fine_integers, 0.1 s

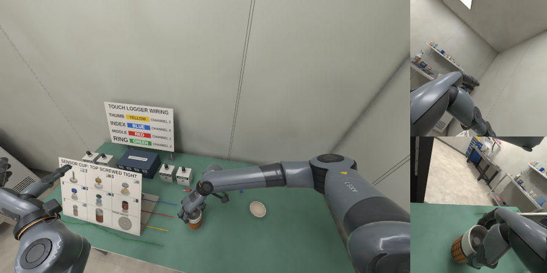R 412 1 99, 1 -1 -100, -38 93 -1, 58, tips 16 9 124, 27 83 124, 6 83 124, -13 40 61. L 428 386 470, 99 12 -3, 10 -92 -38, 96, tips 17 13 122, 29 -106 123, 6 -107 125, -18 -107 121. Base. Camera 133 -11 778, 75 -10 -65, -13 -99 0
41197,66,9950,-6020,30761,-103,5832,1621,852,12359,2689,8337,12437,560,8331,12419,-1322,4023,6130,42802,38636,46952,-20146,2788,-19049,9600,1684,1262,12196,2906,-10595,12350,560,-10687,12460,-1799,-10704,12098,0,0,0

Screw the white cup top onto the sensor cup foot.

41249,64,9746,-2703,31236,-111,4361,1764,2924,12175,2592,7273,12364,560,7370,12256,-1320,4024,5925,42880,38654,46906,-20157,2779,-19043,9600,1683,1261,12197,2905,-10594,12350,560,-10686,12460,-1800,-10704,12098,13,-9,2
